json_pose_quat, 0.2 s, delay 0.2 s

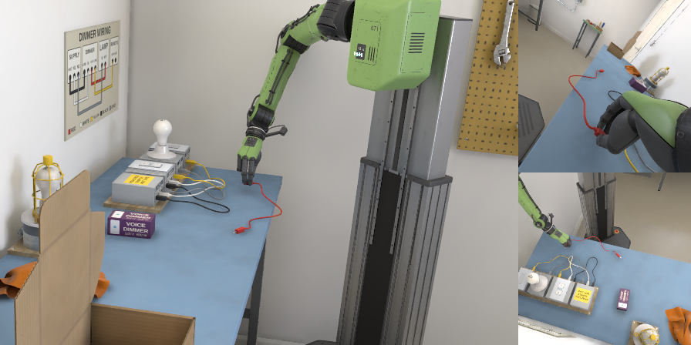R 166 -385 41, 8 3 -100, 83 54 8, 6, tips 15 35 124, 24 57 125, 7 56 125, -10 42 56. Base. Camera 1468 1175 701, -62 -72 -30, -77 63 9
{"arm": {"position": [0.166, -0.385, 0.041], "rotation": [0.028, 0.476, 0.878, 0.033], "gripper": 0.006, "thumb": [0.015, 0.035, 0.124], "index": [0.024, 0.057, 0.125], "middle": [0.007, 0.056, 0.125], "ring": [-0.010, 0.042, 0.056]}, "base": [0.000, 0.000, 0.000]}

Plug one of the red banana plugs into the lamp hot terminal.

{"arm": {"position": [0.166, -0.384, 0.021], "rotation": [0.070, 0.505, 0.860, -0.009], "gripper": 0.000, "thumb": [0.018, 0.060, 0.113], "index": [0.021, 0.045, 0.120], "middle": [0.005, 0.042, 0.118]}}
